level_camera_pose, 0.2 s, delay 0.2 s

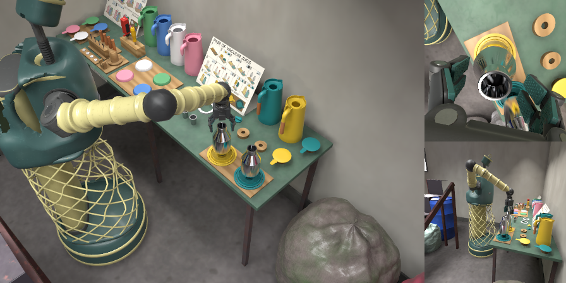R 25 1442 1374, 1 100 1, 100 -1 5, 89. Base. Camera 1665, -1 75 66, 100 1 0
R506861594501600501600499505089 B500500500

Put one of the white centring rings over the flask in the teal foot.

R506861593501600501600499505112
